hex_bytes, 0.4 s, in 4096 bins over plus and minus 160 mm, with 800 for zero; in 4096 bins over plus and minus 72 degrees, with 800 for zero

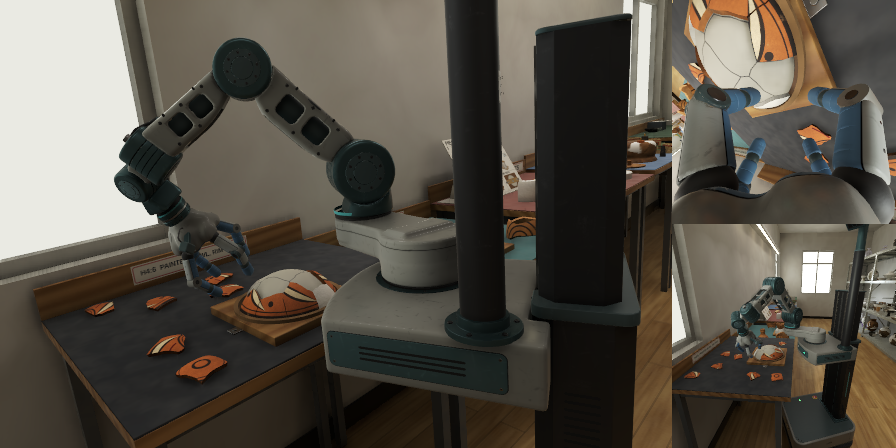R -257 283 925, 42 84 33, -79 16 59, 88, tips 0 -54 157, 54 0 157, 0 53 157, -53 0 157. Base. Camera 371, -2 22 98, 99 11 0

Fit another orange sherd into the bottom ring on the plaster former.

500C209EC7199A86137378008008007F38007FA800800800800800800800800800
